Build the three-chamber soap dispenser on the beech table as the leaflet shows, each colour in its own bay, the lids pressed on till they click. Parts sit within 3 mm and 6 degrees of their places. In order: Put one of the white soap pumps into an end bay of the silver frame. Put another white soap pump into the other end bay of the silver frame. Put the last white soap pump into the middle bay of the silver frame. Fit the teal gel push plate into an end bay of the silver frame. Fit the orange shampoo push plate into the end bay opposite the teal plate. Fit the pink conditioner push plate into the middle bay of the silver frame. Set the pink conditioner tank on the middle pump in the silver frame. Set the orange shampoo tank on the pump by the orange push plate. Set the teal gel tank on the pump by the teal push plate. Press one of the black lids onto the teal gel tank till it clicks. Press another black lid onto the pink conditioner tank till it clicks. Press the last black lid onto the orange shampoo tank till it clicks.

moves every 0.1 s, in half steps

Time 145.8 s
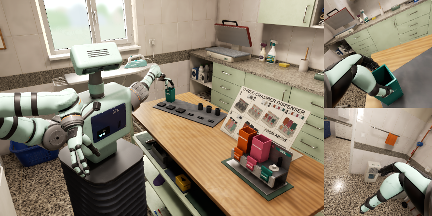C525 R446603384545588487493489401081t513490603i518589604m503590605e358562389 L514661680526594478435500424048t515494604i518433605m503434605e465630604

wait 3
L499494498
hold
hold
L500468494
L506446486
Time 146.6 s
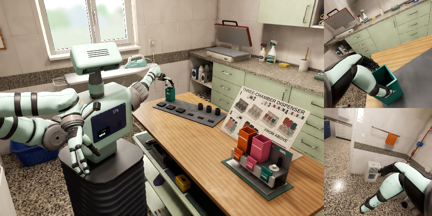C525 R447603384545588487493489401081t513490603i518589604m503590605e358562389 L514658679526594478435500424048t515494604i518434605m503434605e465629604

L525456453500502500500
L546478417500504500500e477564478
L557490399500506500500
L562492393500508500500
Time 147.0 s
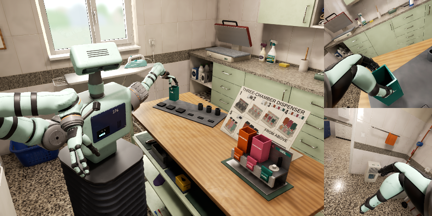C525 R446603384545588487493489401081t513490603i518589604m503590605e358562389 L523652664525594478434500425048t515494604i518434605m503434605e460639600

L562492395
L562492395498506499500e501534483
L560492394498508499500e508528485
L560492394498508499500e509520489
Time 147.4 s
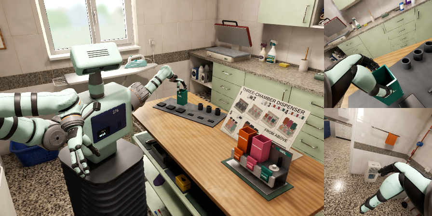C525 R446603384545588487493489401081t513490603i518589604m503590605e358562389 L535652644524594478431501428048t515494604i518434605m503434605e459647596

L557494393496506499500e512516492
L557496393496506499500e519516492
L557496391498506501500e522510495
L555498391500506500500e526508496
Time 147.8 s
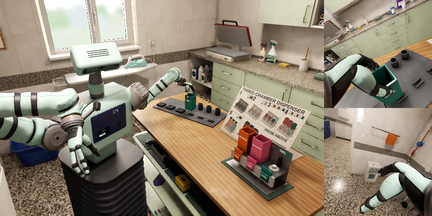C525 R447603384545588487493489401081t513490603i518589604m503590605e358562389 L549651618523594476428500431048t515494604i518434605m503434605e463650595

L550500391498506499500e530508495
L548500389498506499500e537502497
L548500389498506501500e543500497
L548500389498508501500e551498497
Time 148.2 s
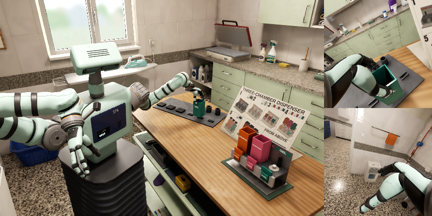C525 R447603384545588487493489401081t513490603i518589604m503590605e358562389 L560652594522594475425500434048t515494604i518434605m503434605e470651594

L548500391e557498495
L548500391499506498500
L548498389499506498500
L548496391498506501500
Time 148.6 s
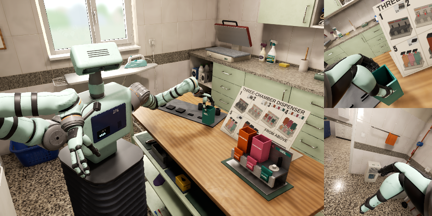C525 R447603384545588487493489401081t513490603i518589604m503590605e358562389 L571653569522594474422500437048t515494604i518434605m503434605e485649593

L550488397498506501500
L555478400499506498500e590472475
L558468403499506498500e596466466
L561460404498506501500e597454462
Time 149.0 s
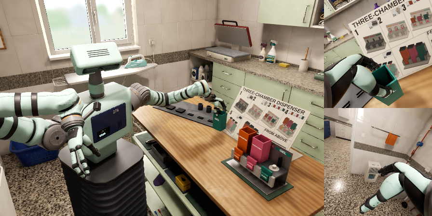C525 R447603384545588487493489401081t513490603i518589604m503590605e358562389 L584650547520594473420500440048t515494604i518434605m503434605e505642588

L562452410498506501500
L565442418499504498500
L566436421499504498500e581442442
L565434424498506499500e573454432
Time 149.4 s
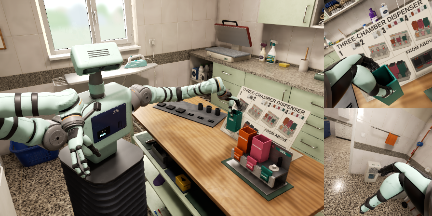C525 R447603384545588487493489401081t513490603i518589604m503590605e358562390 L599639528519594473418500443048t515494604i518434605m503434605e525629576

L565432424e570462420
L565434424497504497500e566470407
L561432419499506496500
L553432413499506498500
